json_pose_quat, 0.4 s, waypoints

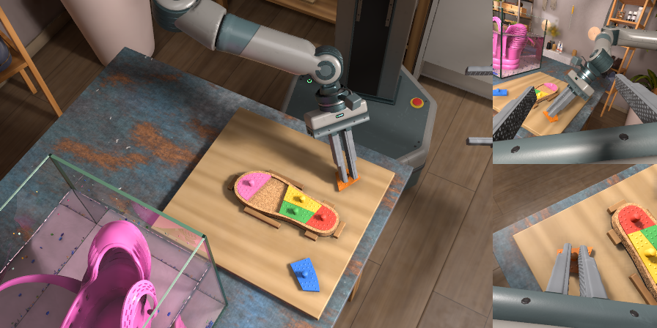R 615 64 44, 45 35 -82, 63 -78 1, 13. L 531 269 260, 20 -98 -7, -90 -21 38, 128. Camera 1275 126 1124, -49 -23 -84, -32 95 -7
{"right": {"position": [0.615, 0.064, 0.044], "rotation": [0.097, -0.900, -0.317, -0.283], "gripper": 0.013}, "left": {"position": [0.531, 0.269, 0.260], "rotation": [0.524, 0.645, -0.344, 0.436], "gripper": 0.128}}

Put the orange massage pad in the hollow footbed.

{"right": {"position": [0.630, 0.036, 0.099], "rotation": [0.074, -0.922, -0.247, -0.290], "gripper": 0.000}, "left": {"rotation": [0.524, 0.645, -0.344, 0.437]}}
